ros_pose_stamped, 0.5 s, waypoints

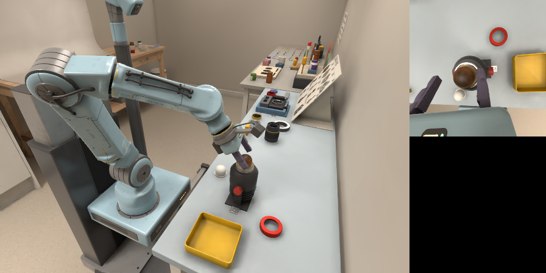R 457 32 149, 56 8 -83, 15 -99 0, 72. Camera 567 -452 538, -36 77 -53, 90 43 0
pose: {position: {x: 0.4569, y: 0.0322, z: 0.1489}, orientation: {x: -0.953, y: -0.070, z: -0.294, w: 0.021}}
gripper: {position: 0.0720}

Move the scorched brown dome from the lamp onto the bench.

pose: {position: {x: 0.4545, y: 0.0365, z: 0.1468}, orientation: {x: -0.953, y: -0.069, z: -0.294, w: 0.022}}
gripper: {position: 0.0350}
